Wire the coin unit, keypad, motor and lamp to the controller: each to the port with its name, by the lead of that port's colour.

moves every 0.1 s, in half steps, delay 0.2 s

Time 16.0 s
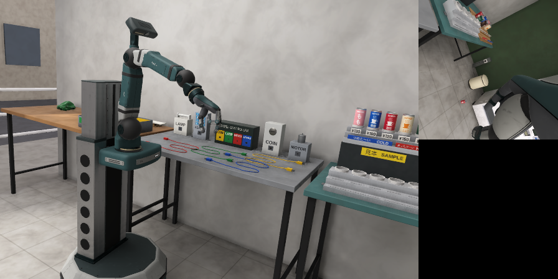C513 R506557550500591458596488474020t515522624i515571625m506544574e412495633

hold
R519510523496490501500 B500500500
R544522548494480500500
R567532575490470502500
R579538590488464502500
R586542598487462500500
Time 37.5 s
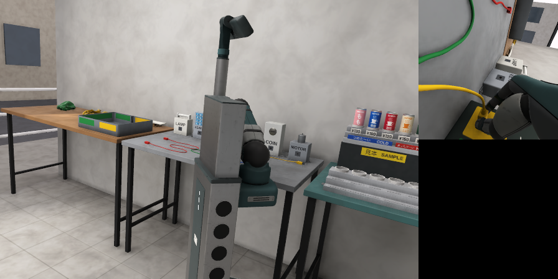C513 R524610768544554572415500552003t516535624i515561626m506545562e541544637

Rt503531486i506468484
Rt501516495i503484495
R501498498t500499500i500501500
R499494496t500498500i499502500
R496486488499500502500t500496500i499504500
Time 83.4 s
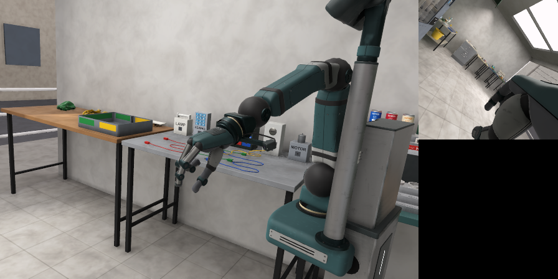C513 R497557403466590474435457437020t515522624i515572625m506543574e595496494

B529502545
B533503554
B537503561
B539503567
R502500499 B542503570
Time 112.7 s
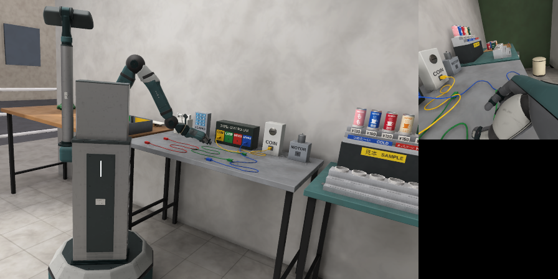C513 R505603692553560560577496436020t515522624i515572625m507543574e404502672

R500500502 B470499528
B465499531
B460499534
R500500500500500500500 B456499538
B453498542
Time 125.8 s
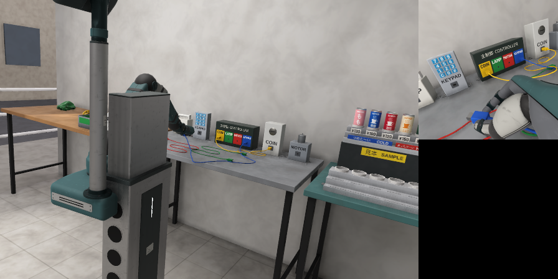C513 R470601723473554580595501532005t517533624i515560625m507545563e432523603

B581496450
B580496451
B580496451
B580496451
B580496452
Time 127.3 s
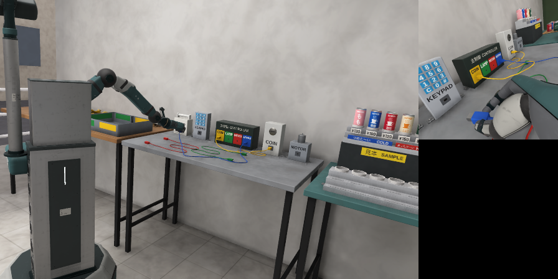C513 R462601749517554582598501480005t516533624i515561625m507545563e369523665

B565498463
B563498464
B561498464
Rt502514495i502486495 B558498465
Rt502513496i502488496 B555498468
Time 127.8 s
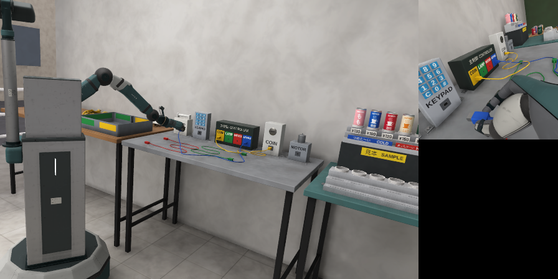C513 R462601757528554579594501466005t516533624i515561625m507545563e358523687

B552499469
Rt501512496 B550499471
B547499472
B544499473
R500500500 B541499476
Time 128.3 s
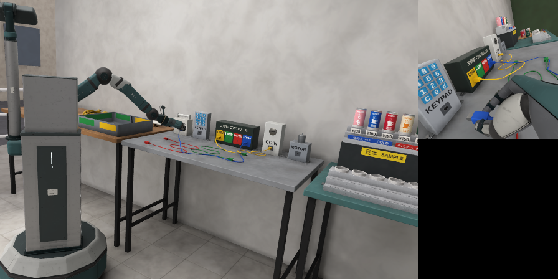C513 R463601762537554576590501456005t516533624i515561625m507545563e351523707

B538499478
B534499480
B531499482
R500498500 B528500484
B525500486
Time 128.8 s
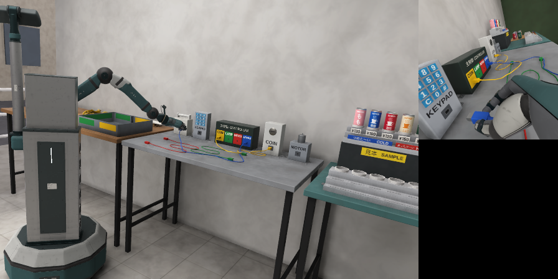C513 R465601767544554572585501447005t516533624i516561625m507545563e348523722

Rt501513496i502486495 B521500488
Rt501512497i502487496 B517500489
R498500499 B513500491
B510500492
R500500500 B507500494
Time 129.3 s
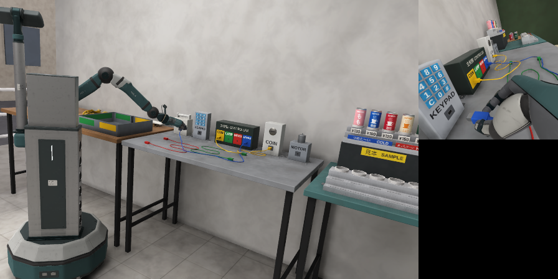C513 R465601771547554570583501444005t516533624i516560625m507545563e346523731

hold
hold
hold
R505506503505502505500 B500500500
R512516511509504513500
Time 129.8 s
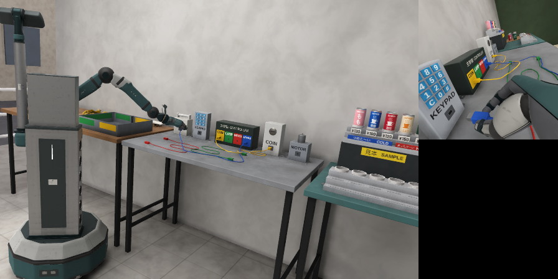C513 R465601771548554569582501443005t516533625i515561625m507545563e346523733

R519524515514508520500
R523528516514510524500
R522530518516512527500
R522530518514512526500
R521526516511512521500
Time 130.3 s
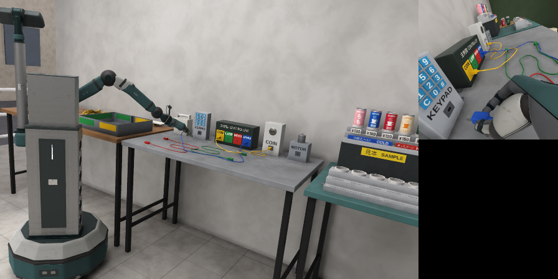C513 R469606775544554572577519439005t516533625i515561625m507545563e349527735

R516520510508508517500
R509510506506506510500
hold
hold
hold
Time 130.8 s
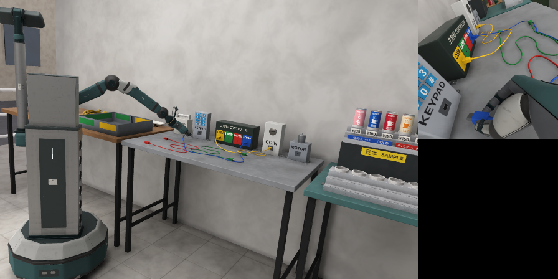C513 R473611778541554573568535436005t516533625i515561625m507545563e354534737

R509500504496496493500
R518498509491490485500
R527498515488488481500
R532498519487486478500
R536496520486484474500
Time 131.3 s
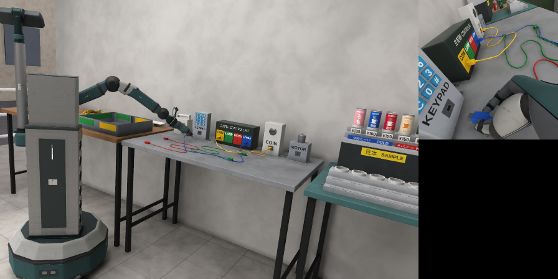C513 R475611779541554573572530437005t516533625i515561625m507545563e355535737

R536498520484486473500t502514495i502486495
R531498516485488478500
R525498515490492483500t502512496i502488496
R517496513494496490500
R510500511499498496500
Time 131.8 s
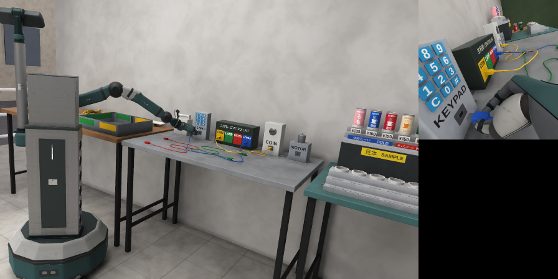C513 R484610784544555571584505445005t516533624i515561625m507545563e359544739

R505498505
R501500502
hold
hold
R502500500497498497500
R503502503495496495500
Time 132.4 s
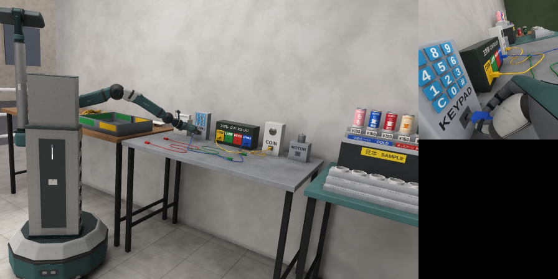C513 R486610786544555571585501447005t517533624i515561625m507545563e360547740

R503502505
R504500507
R504498507
R506500508
R504500507
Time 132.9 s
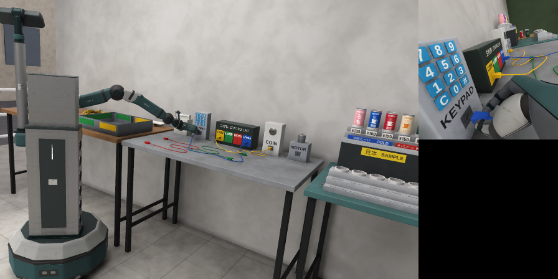C513 R487610787544555571585498448005t517533624i515561625m507545563e361548740

Rt502515495i503485494
Rt503518494i503482493
Rt503520493i504479492
Rt504526489i505474488
R505502514500498500500t505531487i506470485
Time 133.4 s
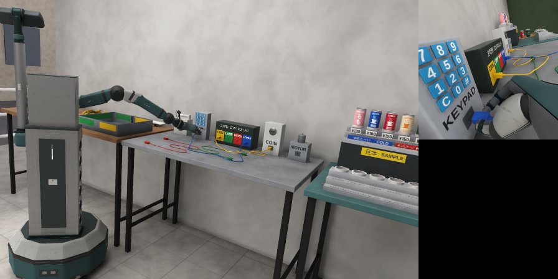C513 R488610787544555571585498448005t516533624i516560625m507545563e361549741

R506502526t505531486i505469484
R507502531502496500500
R506500533
Rt504530486i506469485
R504504526
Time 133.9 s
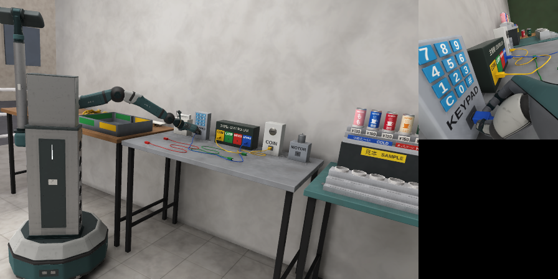C513 R488610789543555571586499449003t514535624i516561625m507545563e362551741

hold
hold
R499504514
R499502510
R501502504498500500500t504522491i505475490
R500500502t501508498i501491498
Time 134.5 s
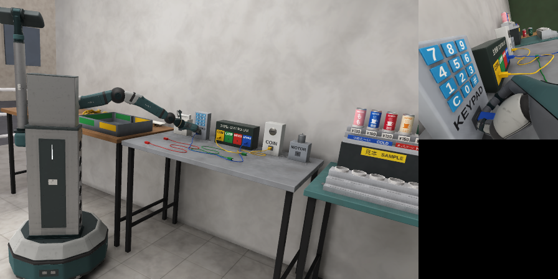C513 R489610791543554572586499449003t514536623i515562625m507546563e362552742

R500500502500500500500t500499500i500501500
Rt500497500i500503500
R498502501t500497500i500503500
R492504490500502500500
R486504476
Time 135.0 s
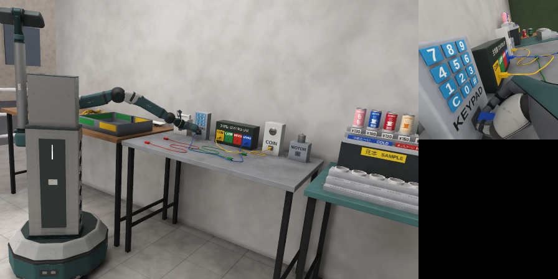C513 R489609791543555572586499449005t514534624i515563626m507546563e362552742

R481504470500504500500
R480504472
R488504482
R495500495t500499500m500500501
Rt501498500m500498504
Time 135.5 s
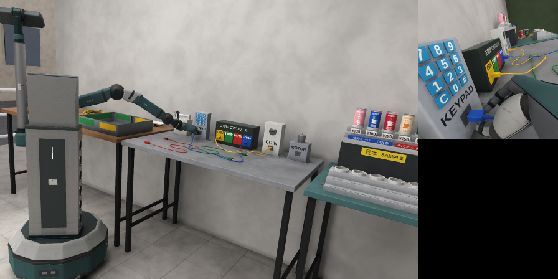C513 R485611786545554571585499447009t514532624i515566626m507546563e360547740

Rt501497500m500497506
R500500500m499499505
R502502500t501498501
R504504499t501503501i501493500m499501506
hold
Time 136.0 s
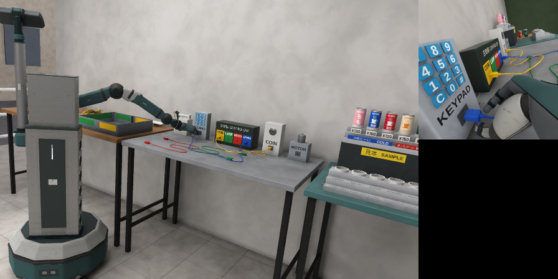C513 R485611785545555571585499447010t515529624i515566626m507543568e360546740

Rt500505500i500492499
Rt500505500i500496499
Rt500502499i500496499
Rt500507498i501491498m500500499
Rt501513496i503485495m500500497
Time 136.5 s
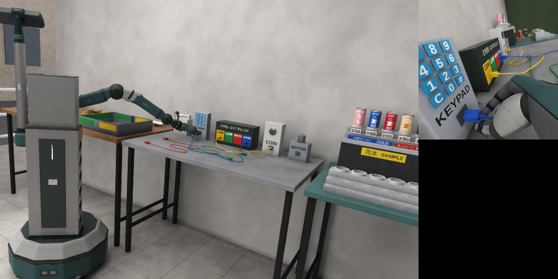C513 R486611785545555571585499447004t515533624i516559626m506544574e360547740

R501498504t501511497i502488496
R503496511t500505499i501493498m500500497
R504496516m500500497
R506498518500498500500t501505499m500500497
R505500522m500500497
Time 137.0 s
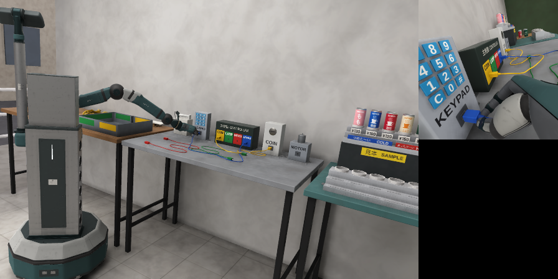C513 R486611785545555571585499447000t515537624i516554625m506544571e361547740

R505502528t501504499i501494498m500500497
R506500533502498500500t501503499i501495498m500500497
R507502531t501502499i501496499
R505500530500496498500t501501500i501496499m501500500
Rm500500501
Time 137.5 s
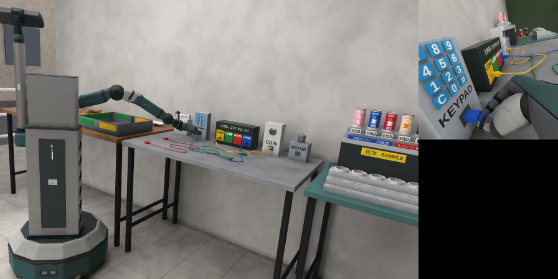C513 R486611786544555571585500447000t514537624i516555625m506544567e361548740

Rt501502500i501495499
hold
R505500528t501501500i501496499m500500501
R503500519500498498500t501500500i501497499m500499502
R501500511t501499500m500499503
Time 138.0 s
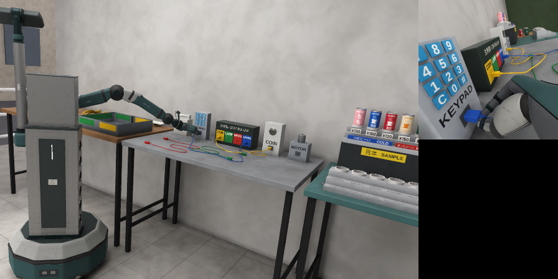C513 R486611786544555571585500448000t514538624i516556625m506544567e361548740

R500500502498500500500
R499500496498500500500m500500502
R499500496
R499500496t500499501i499501500m500500502
Ri499501500m500500502
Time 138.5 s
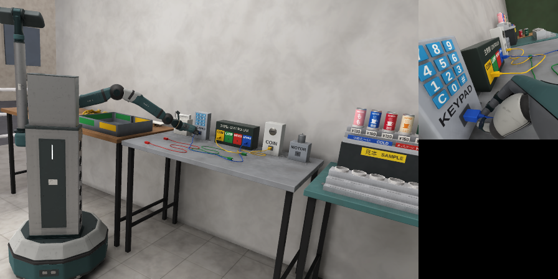C513 R486611786544555571585499447000t515537624i516557626m506543570e361547740

R500500498m500500502
Rm500500502
R500500500m500500502
Rt500495500i499506500
Rt500485499i499514500
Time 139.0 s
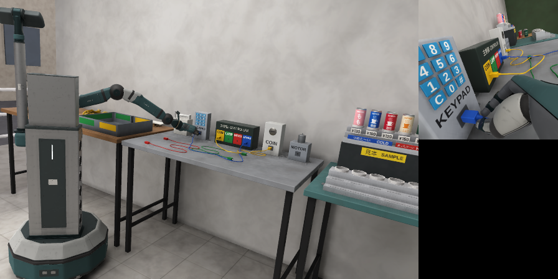C513 R486611785545555571585499447000t515535625i516557626m506543573e361547740

R498498501t500485499
R495492497t500491500
R489482487500502500500
R481466468498502501500t500501500
R466454454496504501500
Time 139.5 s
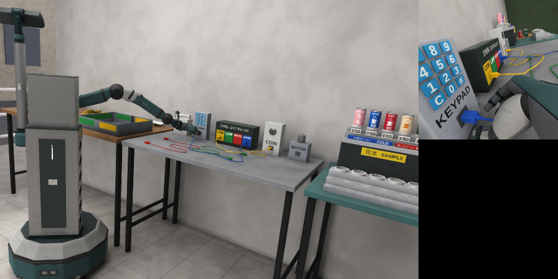C513 R486611785545555571585499447019t515522624i515569626m506543574e360546740

R437458447
R411470444494502500500
R387484451493500504500
R374496460492498506500
R367502464492498506500
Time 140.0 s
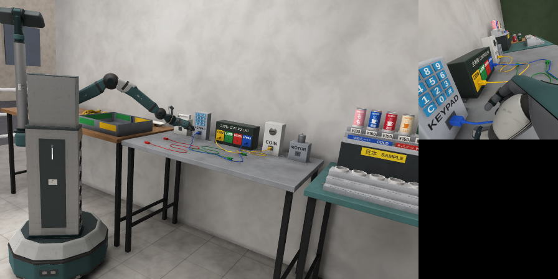C513 R474602773547557568583497445020t515522624i515571626m506543574e351529734

R367504464490496506500
R367504464490496506500
R370504467492496506500
R388504472495498505500
R410504479495498505500
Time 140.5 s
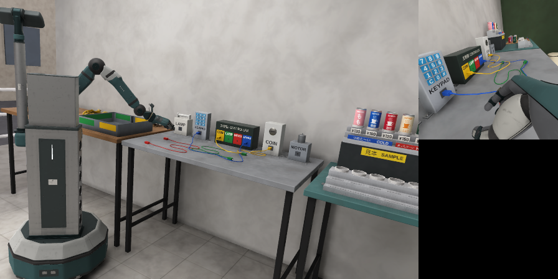C513 R440602762543563564584497447020t515522624i515571626m506543574e331510729

R449504489
hold
hold
hold
hold
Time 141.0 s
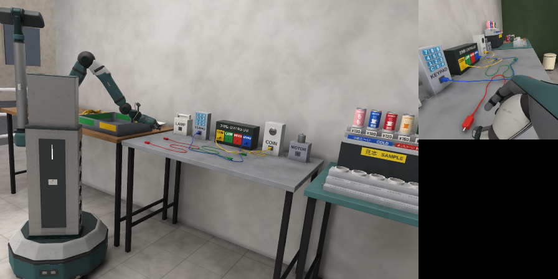C513 R422602757541567562585497447020t515522624i515571626m506543574e319503726

hold
B499500502
B494500508
B486500517
B477499527
R498498499 B469499537
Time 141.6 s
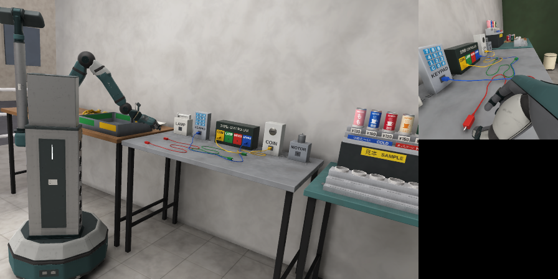C513 R421602758540567563585497448020t515522624i515571626m506543574e319503725

B462499545
R500500500 B456498552
B450497561
B445497567
R500500500 B440496571
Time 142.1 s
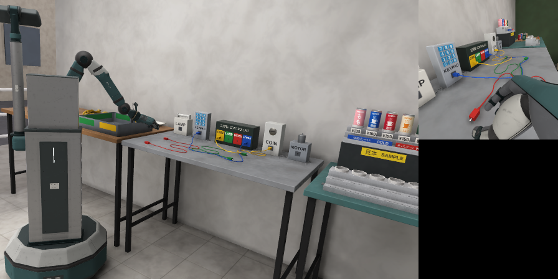C513 R417602760531567568592497460020t515522624i515571626m506543574e321503714

R499500502 B436496576
B432495581
B430495583
B428494586
B428494585
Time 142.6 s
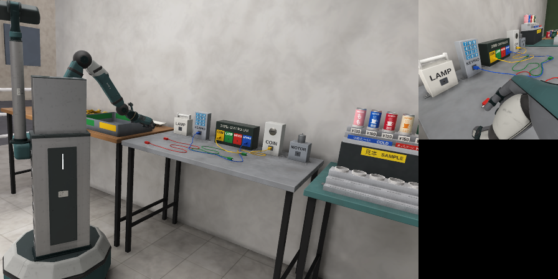C513 R408602762512567573599497486020t515522624i515571626m506543574e327503692

B429494585
B430494582
B432494580
B435495577
B439495572
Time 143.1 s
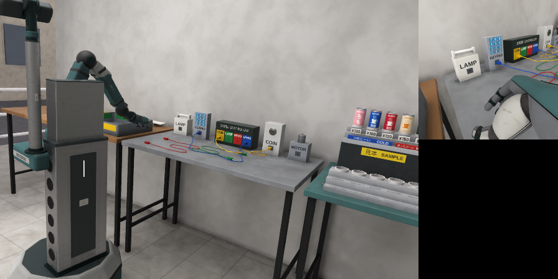C513 R397602762489567574599497517020t515522624i515571626m506543574e342503670

B443496567
B448496560
R500500500 B454497553
B461497546
B468498537
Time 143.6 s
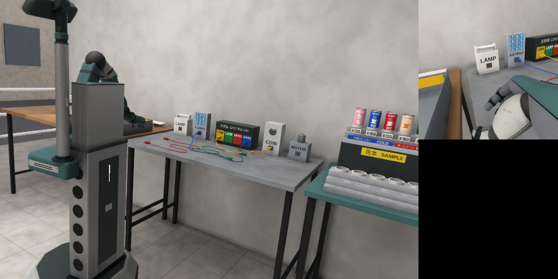C513 R389602758471567568591497542020t515522624i515571626m506543574e359503656

B475498528
R500500500 B483499517
R502500502 B491499509
B495499503
B492499501
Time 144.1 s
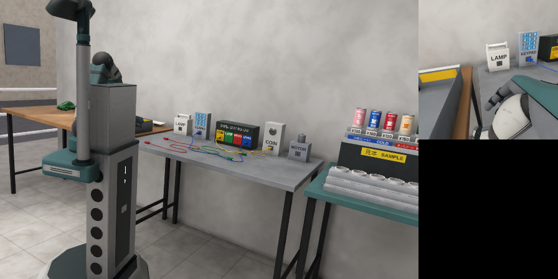C513 R386602756462567564585498553020t515522624i515571626m506543574e369503650

B484499500
B474499497
B465499493
B456500490
B449500488
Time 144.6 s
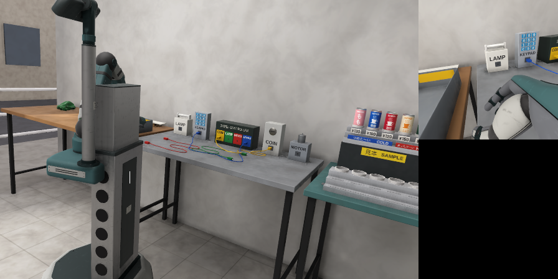C513 R391602755462567564584497554020t515522624i515571626m506543574e375503649

B443501487
B437501487
B433501487
B429502489
B427502488
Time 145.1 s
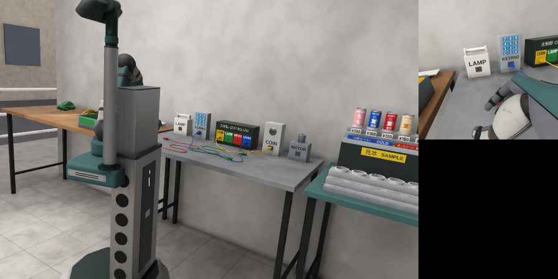C513 R419602748463567564585497552020t515522624i515571626m506543574e402503642

B426502490
B427502492
B428502493
B430502494
B434502495
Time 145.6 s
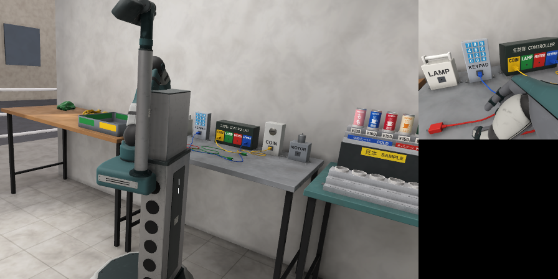C513 R460602737465567565587497550020t515522624i515571626m506543574e439503632

B439501496
B445501498
B452501498
B460501498
B468501500
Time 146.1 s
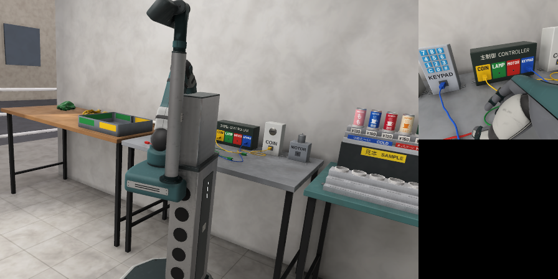C513 R495602727466567566588497548020t515522624i515571626m506543574e471503623

B477501500
B486501501
hold
hold
hold
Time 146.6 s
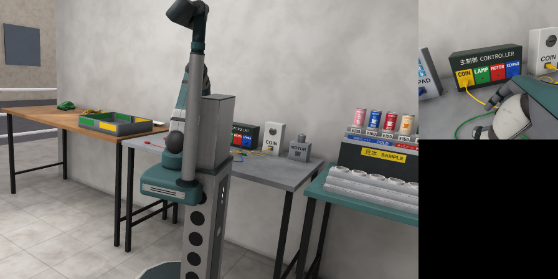C513 R510602722466567566588497547020t515522624i515571626m506543574e486503618

hold
R474498518498492499500 B500500500
R441496540497484497500
R411494561495478497500
R395494571493474496500
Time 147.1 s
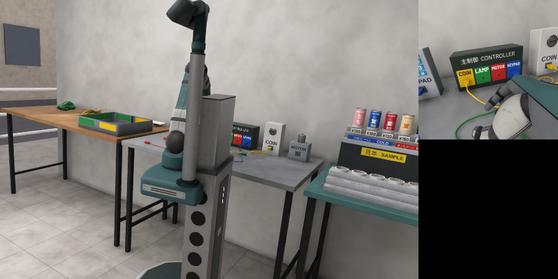C513 R508602723465567565587497549020t515522624i515571626m506543574e485503618

R384494576493472496500
R379494578494472493500
R379494578494472493500
R379496578495474495500
R379508578497476497500
